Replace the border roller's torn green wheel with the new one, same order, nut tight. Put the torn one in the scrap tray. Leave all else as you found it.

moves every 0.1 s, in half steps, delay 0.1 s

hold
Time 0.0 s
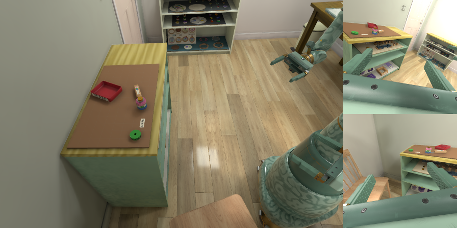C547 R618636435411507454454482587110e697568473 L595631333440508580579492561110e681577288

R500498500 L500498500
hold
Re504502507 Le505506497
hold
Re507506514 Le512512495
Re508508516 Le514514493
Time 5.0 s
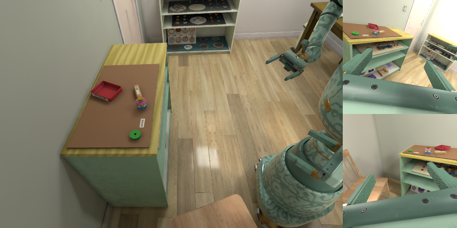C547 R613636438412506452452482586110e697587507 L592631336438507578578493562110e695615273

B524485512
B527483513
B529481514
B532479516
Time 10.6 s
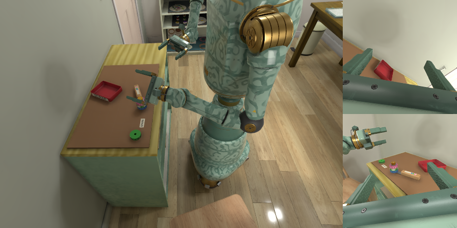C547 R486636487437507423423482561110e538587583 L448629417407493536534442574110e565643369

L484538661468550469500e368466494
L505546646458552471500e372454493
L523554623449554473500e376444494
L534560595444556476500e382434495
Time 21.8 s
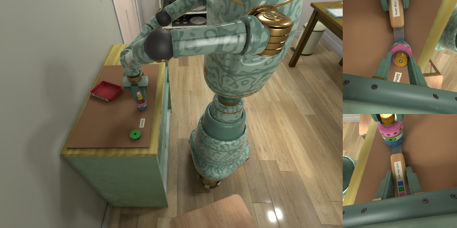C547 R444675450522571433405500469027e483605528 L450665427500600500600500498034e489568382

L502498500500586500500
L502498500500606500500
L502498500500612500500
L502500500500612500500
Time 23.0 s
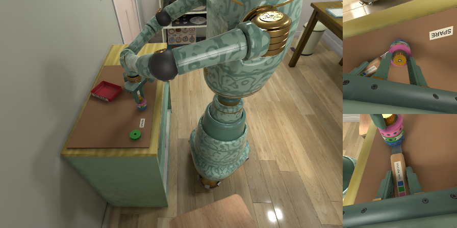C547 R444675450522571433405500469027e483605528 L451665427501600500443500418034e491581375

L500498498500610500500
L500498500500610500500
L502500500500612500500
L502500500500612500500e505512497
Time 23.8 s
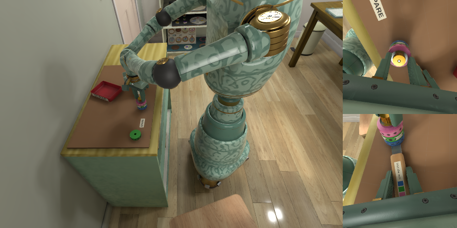C547 R444675450522571433405500469027e483605528 L451664427500600500422500563034e493587373

L500498500500612502500e502508499
L502498500500612502500
L502498500500612500500
L502500500500612500500
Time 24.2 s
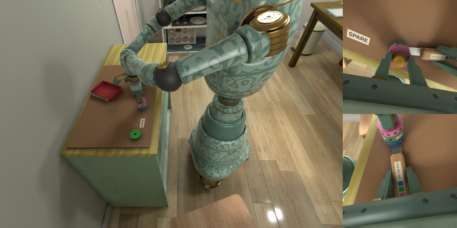C547 R444675450522571433405500469027e483605528 L450664427500600500492500600034e494590373

L500498500500612500500
L502498500500610500500
L502498500502602500500e500502498
L502500500502566500500
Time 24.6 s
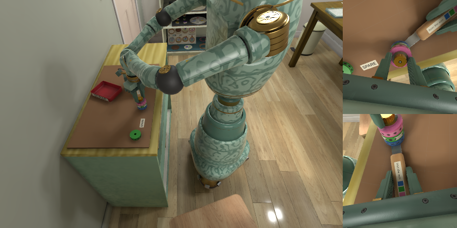C547 R444675450522571433405500469027e483605528 L450664427500600500567500574034e495593373

L500500500500524500500
hold
L502498500500500500466
hold
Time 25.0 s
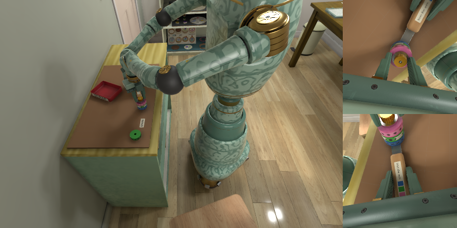C547 R444675450522571433405500469027e483605528 L450665427500600500586500551034e494593373

hold
hold
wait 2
L500498498500456502500
L499498498500412502500
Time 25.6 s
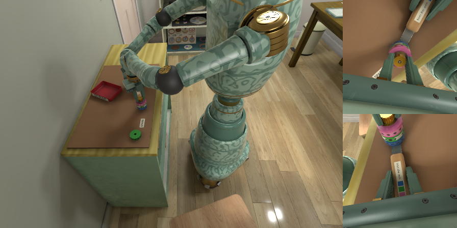C547 R444675450522571433405500469027e483605528 L451665427501600500586499551024e495593372

L499498498500394500500
L499498498498392500500
L500498498498390500500
L501498496498390501500
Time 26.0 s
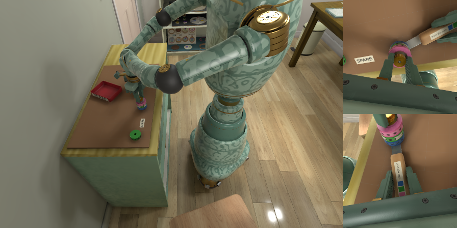C547 R444675450522571433405500469027e483605528 L450665427501600500533499595024e494591372

L501498496498392501500
L501498496498392500500e496482499
L501498496498390500500
L503498497498390500500
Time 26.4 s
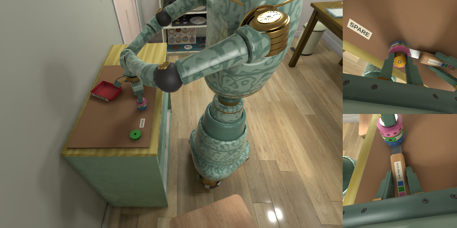C547 R444675450522571433405500469027e483605528 L450664427500600501455500589024e493589372

L503498497498392500500
L503498497498392500500
L503498497498390500500e492480506
L502498499498392500500
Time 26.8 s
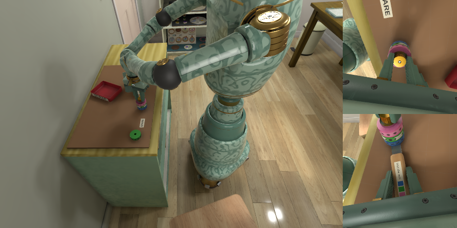C547 R444675450522571433405500469027e483605528 L451664427500600501404500529024e493586372

L502498499498392500500
L502498499498392500500
L502498499498392500500
L504498499498392500500e494478509
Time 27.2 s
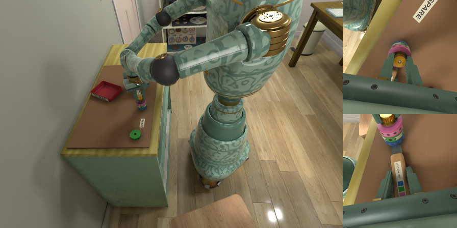C547 R444675450522571433405500469027e483605528 L451664427500600500412500452024e492583373

L504498499500390500500
L502498500500392500500
L502498500500392500500
L502498500498392500500
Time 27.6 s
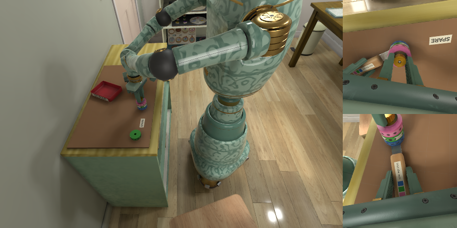C547 R444675450522571433405500469027e483605528 L451664427500600500473500404024e491579374

L500498500500392500500e494476515
L500500500500392500500
L500500500500390500500
L500500500498392500500
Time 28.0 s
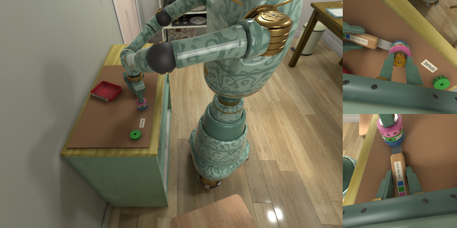C547 R444675450522571433405500469027e483605528 L451664427500600500550500414024e490574377

L500500500498390500500
L500500498500396500500
L500500498500422500500e497482514
L500500498498454500510
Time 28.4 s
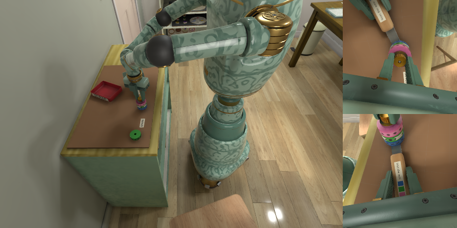C547 R444675450522571433405500469027e483605528 L451664428500600500597500474024e489571379

L500500498498478500500
hold
hold
L502498500500508500500
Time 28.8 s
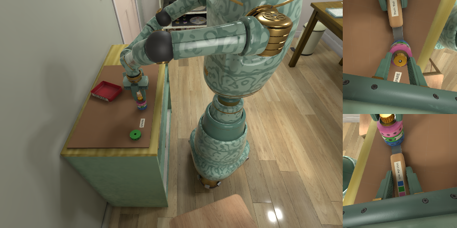C547 R444675450522571433405500469027e483605528 L451664427500600500600500496034e489569381

L502498500500546500500
L502498500500588500500
L502498500502608500500
L502500500502610500500
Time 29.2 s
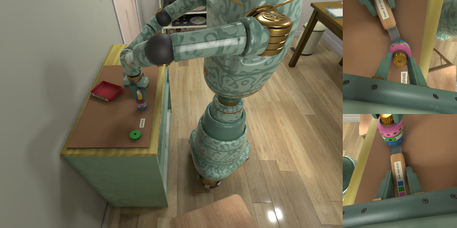C547 R444675450522571433405500469027e483605528 L451664427500600500593500464034e489571379

L500500500500612500500e505518489
L500500500500612500500
L500498500500612500500
L502500500500612500500
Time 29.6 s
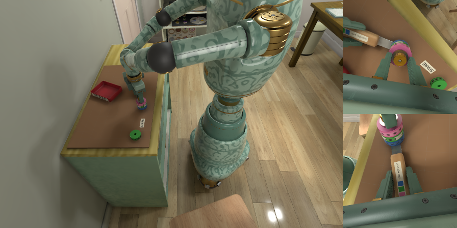C547 R444675450522571433405500469027e483605528 L451664427500600500538500407034e490576377

L502498500502612500500
L502498500502612500500e501514494
L502500500500612500500
L500500500500612502500
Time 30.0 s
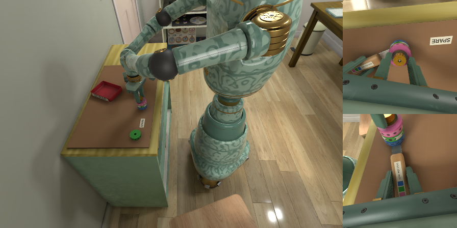C547 R444675450522571433405500469027e483605528 L451664427500600500458501409034e491580374

L500498498500612502500
L502498499500612500500
L502498500500610500500
L500500500500610500500e502512499
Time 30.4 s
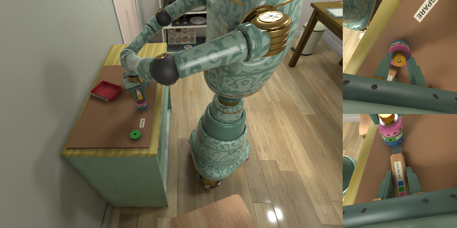C547 R444675450522571433405500469027e483605528 L451664427500600500402500478034e492585373

L500500500500612500500
L502500500500614500500
L502500500502612500500
L500498500502612500500
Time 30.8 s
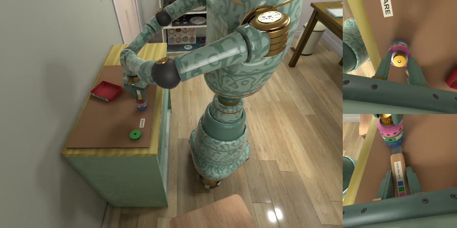C547 R444675450522571433405500469027e483605528 L451664427500600500412501548034e493587373

L500498498500610502500e502508499
L500498500500612502500
L502500500500612500500
L502500500500610500500
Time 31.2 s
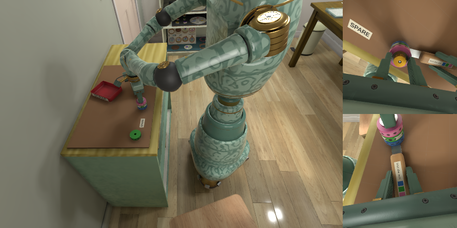C547 R444675450522571433405500469027e483605528 L451664427500600500476500597034e493589372

L502498500500612500500
L502498500502612500500
L502500500502612500500e502506499
L500498500500604500500
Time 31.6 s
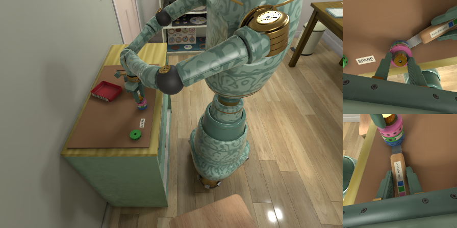C547 R444675450522571433405500469027e483605528 L451664427500600500554500584034e495593372

L500498500500566502500
L502500500500526500500
L502500499500504500500
L500498500500500500466
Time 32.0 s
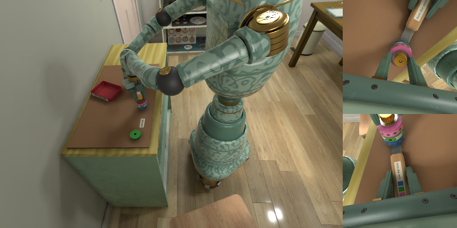C547 R444675450522571433405500469027e483605528 L451664427500600500588500548034e495593372

L500498500
hold
hold
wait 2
L500498500500454500500
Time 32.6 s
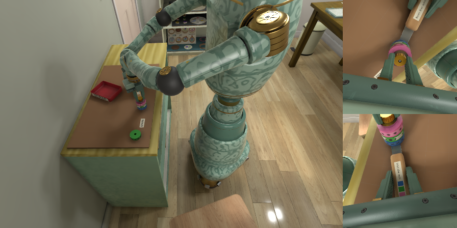C547 R444675450522571433405500469027e483605528 L451664427500600500588500548023e495593372

L500498500500410500500
L500498500500392502500
L500498498500392502500
L500498498500392500500
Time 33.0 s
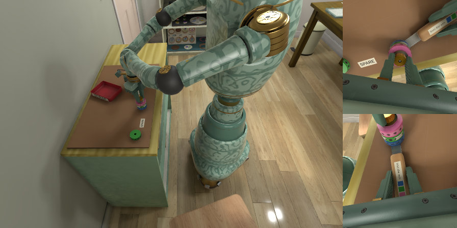C547 R444675450521571433405500469027e483605528 L451664427500600500544500590023e494592372

L500498498500390500500e494482500
L500498498498390500500
L500498498498388500500
L500498498498390501500
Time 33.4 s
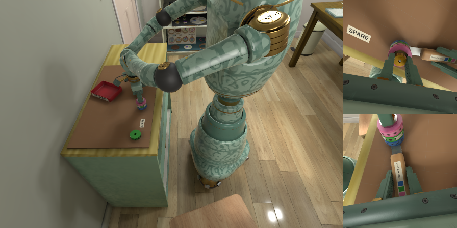C547 R444675450522571433405500470027e483605528 L451664427501600501467500594023e494590372

L500498498498390501500
L500498498498390500500
L500498498498392500500e495482503
L500500498498390500500
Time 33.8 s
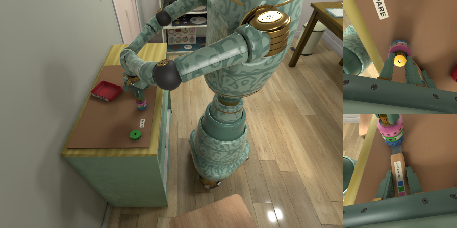C547 R444675450522571433405500470027e483605528 L451664427500600501409500541023e493587372

L500498498498388500500
L500498498498390500500
L500498498498392500500e494480507
L502500499498392500500
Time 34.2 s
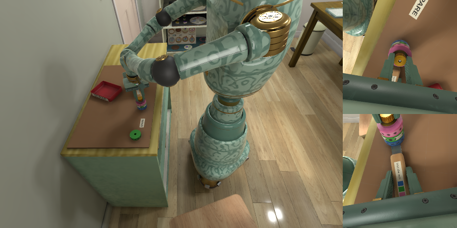C547 R444675450522571433405500469027e483605528 L451664427500600500407500463023e492584373

L502500499498392500500
L502500499498390500500
L500500498498390500500e496478509
L502500499498388500500
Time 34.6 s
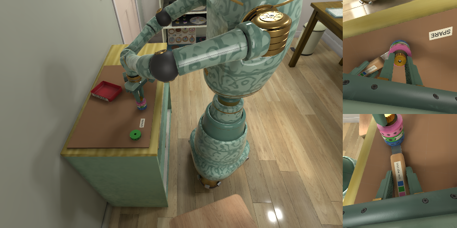C547 R444675450522571433405500469027e483605528 L451664427500600500462500407023e491581374

L502500499500390500500
L502500499500392500500
L500500498498392500500
L500500498499390498500e496476516
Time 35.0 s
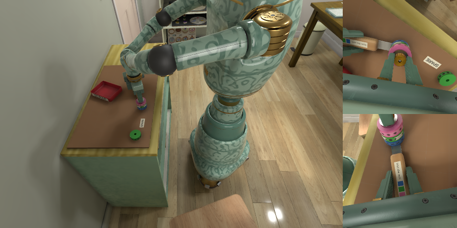C547 R444675450522571433405500469027e483605528 L451664427500600500540501409023e490576375

L500500498500390500500
L502500499498392500500
L502500499498398500500
L500500498500422500500
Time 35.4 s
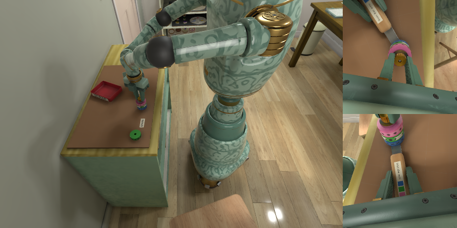C547 R444675450522571433405500469027e483605528 L451664427500600500594500465023e489572378

L500500498500452500511
L500500498498478500500
hold
hold
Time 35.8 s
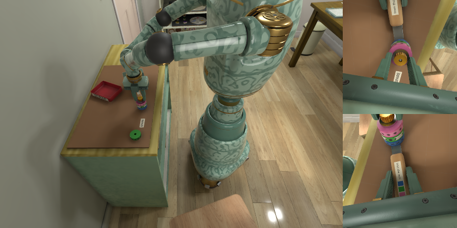C547 R444675450522571433405500469027e483605528 L451664427500600500600500496034e489570380

L502498500500508500500
L502498500502546500500
L502498500502588500500
L502500500500608500500e502516490
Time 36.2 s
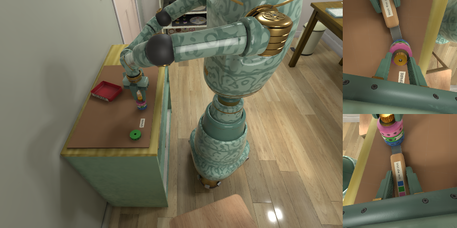C547 R444675450522571433405500469027e483605528 L451664427500600500596500473034e489571379

L502500500500610500500
L501498502500610500500
L500498500500612500500
L500498498500612500500
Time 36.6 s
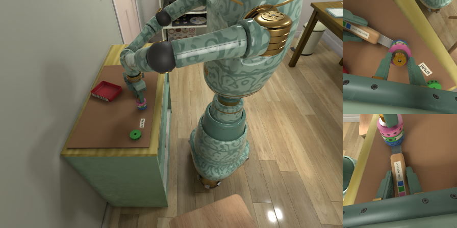C547 R444675450522571433405500469027e483605528 L451664427500600500547500412034e490575377

L502500499500612500500
L502500500502612500500e504516493
L500498500502612500500
L500498500500612500500
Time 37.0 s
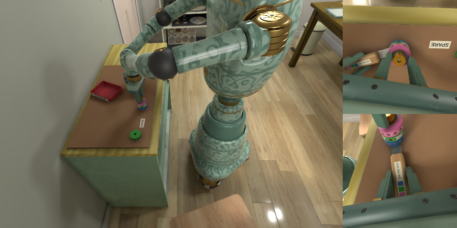C547 R444675450522571433405500469027e483605528 L451664427500600500467500405034e491579375

L502500500500610500500
L501500502500612502500
L502498500500610502500
L502498500500610500500e503510497
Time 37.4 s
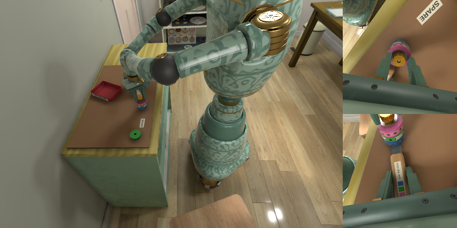C547 R444675450522571433405500469027e483605528 L451664427500600500408500460034e492583373

L500500500500610500500
L500500500500614500500
L502500500500612500500
L502498500500612500500
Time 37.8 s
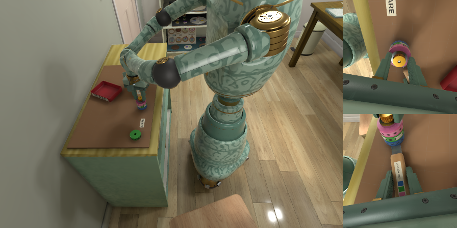C547 R444675450522571433405500469027e483605528 L451664427500600500408500539034e493586373

L502498500502612500500
L500498500502610500500e503508497
L500498500500612502500
L502500500500612502500
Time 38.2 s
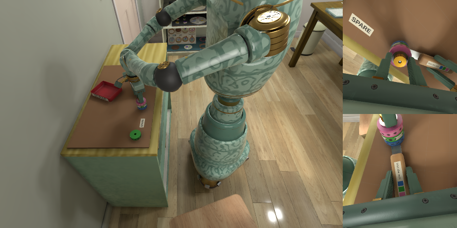C547 R444675450522571433405500469027e483605528 L450664427500600500465500594034e493589372

L502500500500612500500
L500498498500612500500
L502498500500612500500
L502500500500612500500e502508499
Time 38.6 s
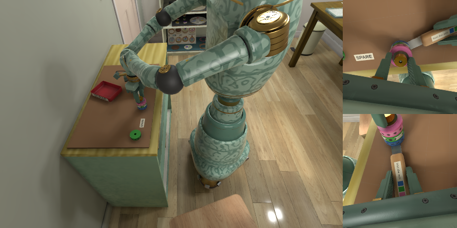C547 R444675450522571433405500469027e483605528 L451664427500600500545500589034e494592372

L500500500502604500500
L500498500500566500500
L502498500500524500500
hold
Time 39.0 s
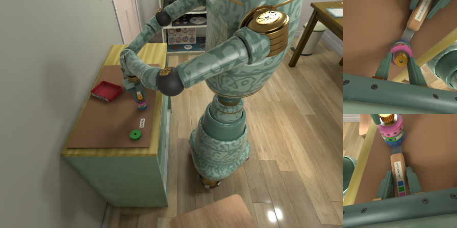C547 R444675450522571433405500469027e483605528 L451664427500600500588500548034e495594372

L502500500500500500466
hold
hold
hold
